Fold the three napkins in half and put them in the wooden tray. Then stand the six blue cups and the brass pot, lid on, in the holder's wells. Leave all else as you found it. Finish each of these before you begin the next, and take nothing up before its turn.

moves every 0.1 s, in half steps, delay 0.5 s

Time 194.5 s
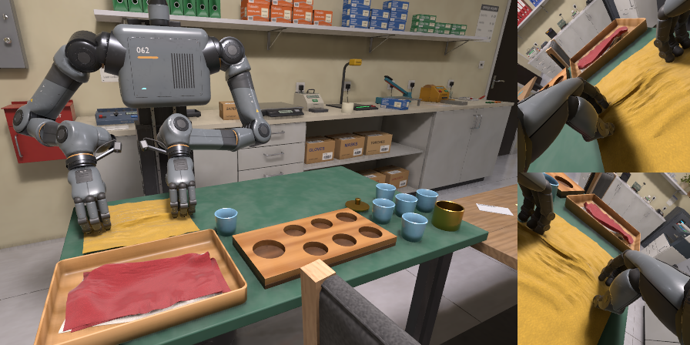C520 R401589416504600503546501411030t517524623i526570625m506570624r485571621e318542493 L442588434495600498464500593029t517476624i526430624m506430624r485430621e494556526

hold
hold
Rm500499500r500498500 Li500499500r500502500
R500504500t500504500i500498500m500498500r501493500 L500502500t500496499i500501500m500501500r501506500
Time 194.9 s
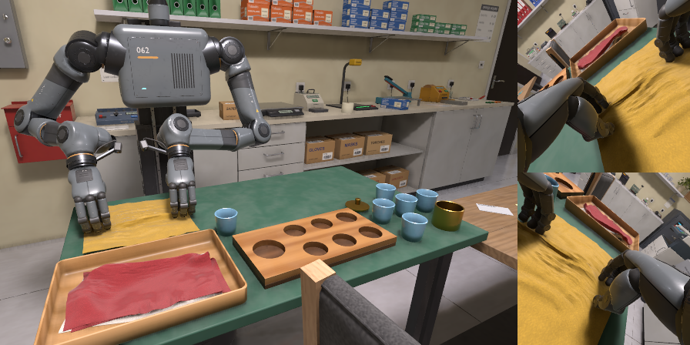C520 R401589417505600500546498411030t517524623i526570625m506570625r485571621e318542494 L442588434495600498464500593029t517476624i526430624m506430624r485430621e494556526

Rt501508499i500496499m500497499 Lt501492498i500504499m500502499
Rt501511498i500494499m500496499 Lt501489498i500505499m500503499
R499504498m500496499r500497500 Li500504499
R501502497t500506499i500498500 L501502497i500503500
R501502497i500499500m500498500r500498500 Lt500497500m500503500r500501500
Rr500498500 Li500502500r500502500
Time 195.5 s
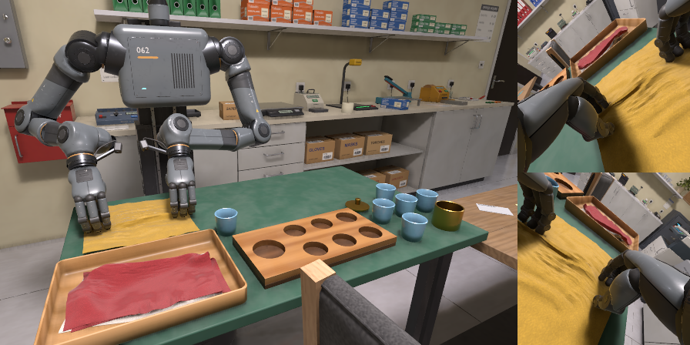C520 R401589417505600500546498411029t517524624i526569625m506569625r486567621e318542494 L442588434495600498464500593028t517475623i526430624m506430625r486433621e494556526

Rt500499500 L500502500i500502500m500503500
Rt500498501r500498500 Lt500501500i500501500r500503500
R500502500t500497501i500501501 Lt499503500m500502500
Lt499504501i500499500
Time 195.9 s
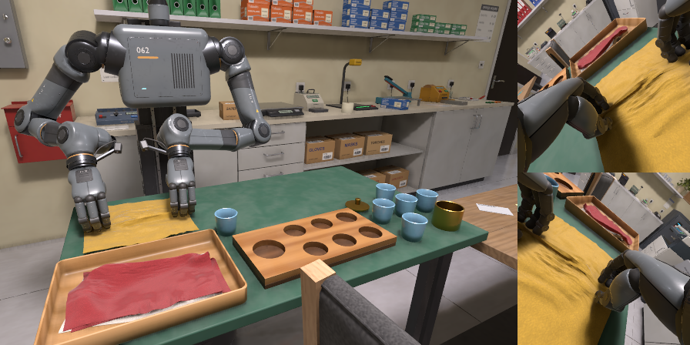C520 R401589416505600501546498411017t517532622i525565624m506566624r486563621e318542494 L442588434495600498464500593015t518465622i525435624m506433624r486436621e494556526

R500504500t500497501 L500504500i500499501
Rr500499500 Lt500503502m500501501
Rm500499501 Lt500502501i500499501m500500501
R500502500 L500502500m500501501r500501500
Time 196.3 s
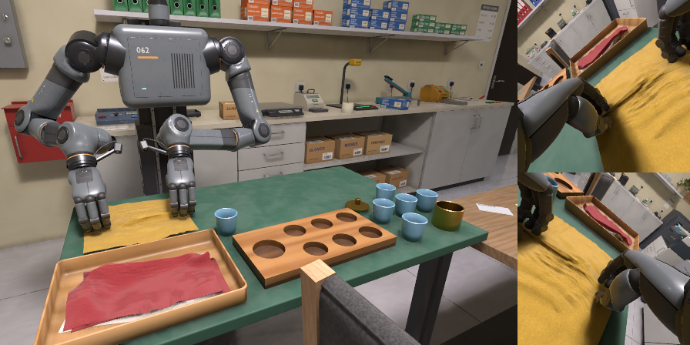C520 R402589416505600500546498411016t517532623i525564624m506565624r486560621e318542494 L442588434495600498464500593013t518465622i525437624m506434624r486439621e494556526

hold
R501504497m500501500r500501500 L500504500501500502500t500501500r500499500
Rt500498500r500505500 L500502500t500502500m500499500r500496500
Rt500498500m500502500r499506500 Lt500503500i500499500r499494500
R501502497t500499500i500499500m500500501r500504500 Lt500501500i500501500m500501500r500497500
R501502497 L501502497
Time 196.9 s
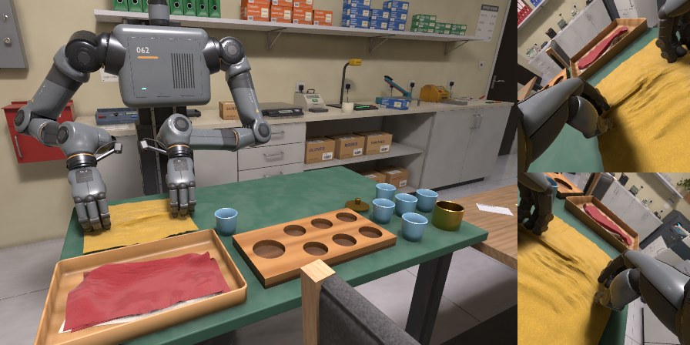C520 R402589416505600500546498411017t517531623i525565625m506564624r486559621e318542494 L442588433495600498464500593017t517469623i525435625m506435624r486440621e494556525

Rt500502500i500498500m500499500r500495500 Lt500499500m500499501r500503500
Rt500507499i500496499m500499499r501494500 Lt500494499i500503499m500501500r500505500
Rt500508498 Lt501491498i500505499r500505500
R501504497t500507499 L499504498i500504499
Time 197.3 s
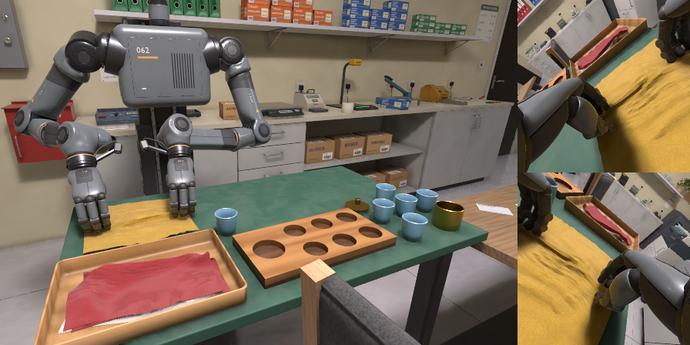C520 R402589416505600501546498411019t517530623i525565625m506564624r486565621e318543493 L442588433495600498464500593019t517471623i525435625m506435624r486435621e494556526

Rt500505499i500498499m500499500 Lt501495499i500503499m500501500r500502500
R501502497t501506498i500497499m500499500 L499502498t500496499i500503499m500502500
R500502496t501507498m500498500r500499500 Lr500501500
Rt501504499 L501502497t499507502i500496501m500501501r500496500
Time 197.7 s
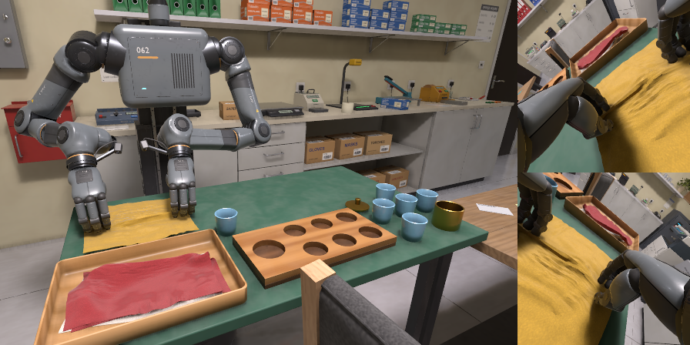C520 R402589416505600501546498411013t517533623i525562624m506562624r486559621e318543493 L443588433495600498464499593013t517467623i525438624m506436624r486439621e494556525

R500500500t500501500 L500500500t499509503
Ri500499500r500499500 Li500495502m500499502
Rt500501500 Lt500503501i500498501
Ri500499500r500499500
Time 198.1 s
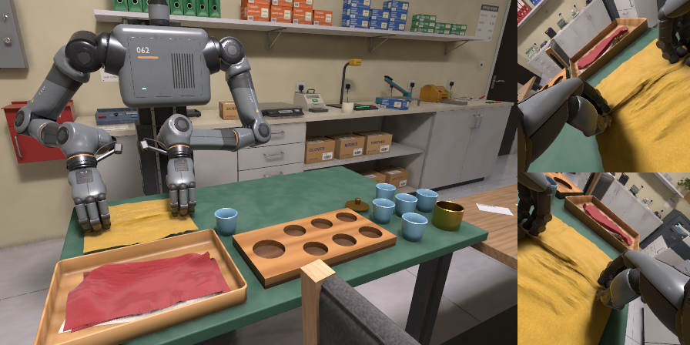C520 R402589415505600501546498411005t518538621i525559623m506560623r486559621e318543493 L443588433495600498463500593005t518461621i525442623m506438624r486441621e494556525

Ri500498500m500499500 Li500501500
Ri500499500r500499500
Rt500499500 Lt500498500i500502500m500501501r500501500
Rt500499501r500499500
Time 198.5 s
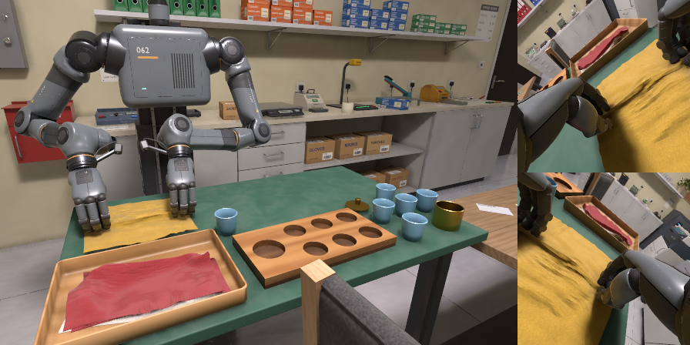C520 R402589415505600501546498411003t518540621i525558623m506560623r487557621e319543493 L443588433495600498463500593015t517469624i525437625m506438625r486437621e494556525

Rt500498501i500501501 L500502500
R500502500m500500501 Lr500501500
Rt500498501r500499500 L500502500
Lm500500499
Rt499498501r500499500
Rr500499500 L500500500
L500500500t500499500i500502500m500502500r500501500
Rr500501500
Rt500497500r500504500 Lr500501500
Rt500497501i500501501r500505500 L499502498
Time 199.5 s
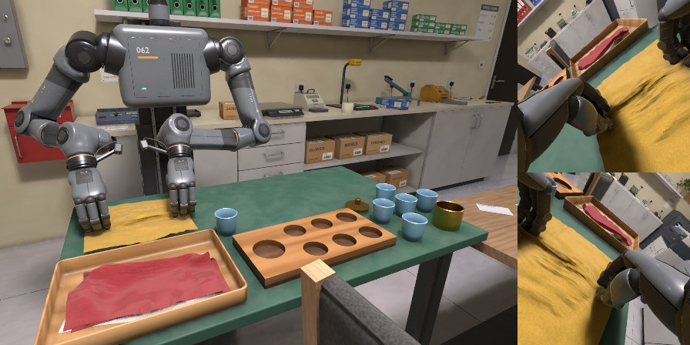C520 R402589415505600500546498411006t517537623i525559624m506559624r487555621e319543493 L443588433495600499464499593012t517467624i525439625m506439624r486439621e494556525

Rt500499500i500501500r500501500 Lt500498500i500501500m500502500r500502500
R498502501t500504499i500498499m500499500r500497500 Lm500502500
Rt500507498i500495498m500498499r500496500 Lm500502500
Rt500509497i500495498 Lm500502500
hold
Rt501505499
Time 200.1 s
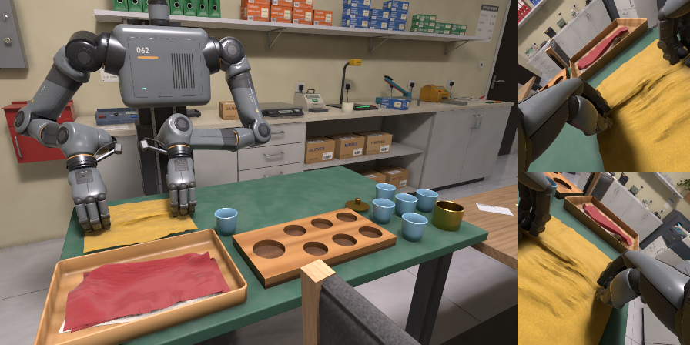C520 R402589415505600500546498411007t517536623i525560625m506559624r486559621e319543493 L443588432495600499464499593009t517466624i525441625m506441624r486440621e494556525

Lt500498500i500502500m500502500r500502500
L500500500
R501502502 Lm500502500r500501500
Rm500498500r500499500 L500502500m500502500
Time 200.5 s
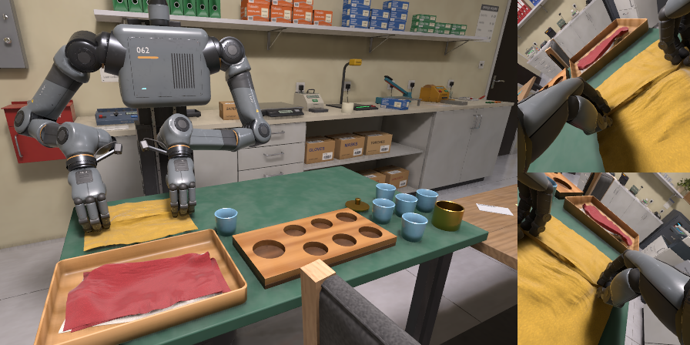C520 R402589415505600500546498411000t517541622i524557623m506558624r487555621e318543493 L443588432495600498464499593006t517465624i525441625m506442625r486442621e494556525

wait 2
L500502500t500494500i499506500m500505500r500505500
Lm500506500
R500502500i500496499 L500502500t500493499i499508498r500505500
Lt500494499i499506498m500507499r500506500
Lt500492498i499507498m500503498
Rt500505498 L501502502t501488496i499509497m500504497
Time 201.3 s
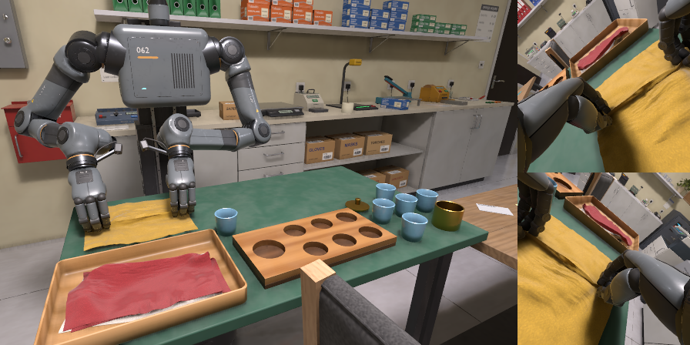C520 R402589415505600500546498411000t517541622i524557623m506558624r487554621e318543493 L443588432495600498464500593002t517463624i524443625m506444625r487443621e494556525

Rm500498499 Lt501484495i499512496m500505497
Rr500499500
hold
Rm500498500
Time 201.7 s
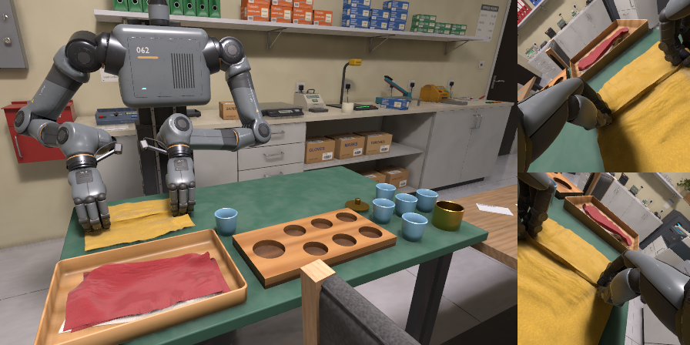C520 R402589415505600500546498411000t517541622i524557624m506558624r487554621e319543493 L443588432495600498464500593000t517461625i524446626m506447626r487450621e494556525

L500502500
hold
hold
R500498500 L500498500
R500492500 L500494500
